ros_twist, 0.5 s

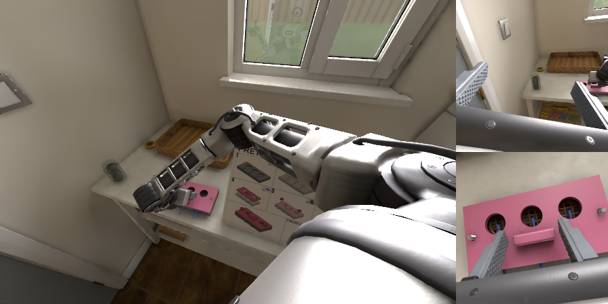R 472 -112 65, 37 -47 -80, -78 -62 0, 66. L 339 423 423, 77 -63 -7, -61 -71 -35, 110. Base. Head -36 42. Camera 108 -49 574, 60 -44 -67, -59 -81 0

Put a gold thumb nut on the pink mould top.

right_twist: {linear: {x: 0.067, y: -0.161, z: 0.089}, angular: {x: 0.01, y: 0.00, z: -0.22}}
right_gripper: {position: 0.066}
left_twist: {linear: {x: 0.000, y: 0.000, z: 0.000}, angular: {x: 0.00, y: 0.00, z: 0.00}}
left_gripper: {position: 0.110}
cmd_vel: {linear: {x: 0.000, y: 0.000}, angular: {z: 0.000}}
head: {pan: 0.00, tilt: 0.00}
